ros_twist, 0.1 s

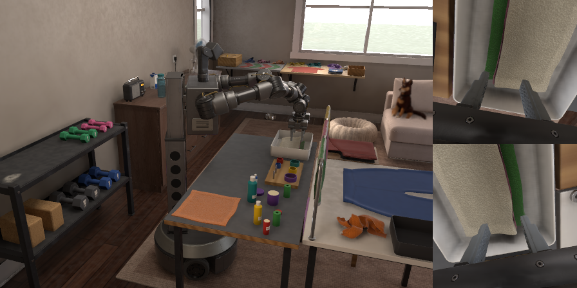R 617 -45 103, 0 0 -100, 94 -33 0, 49. L 670 107 101, 0 1 -100, -94 33 0, 50. Base. Camera 41 -2167 906, 4 93 -36, 100 -4 1

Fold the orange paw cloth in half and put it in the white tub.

right_twist: {linear: {x: -0.071, y: 0.022, z: 0.127}, angular: {x: 0.00, y: 0.00, z: 0.00}}
right_gripper: {position: 0.049}
left_twist: {linear: {x: -0.070, y: 0.023, z: 0.119}, angular: {x: 0.00, y: 0.00, z: 0.00}}
left_gripper: {position: 0.050}
cmd_vel: {linear: {x: 0.000, y: 0.000}, angular: {z: 0.00}}
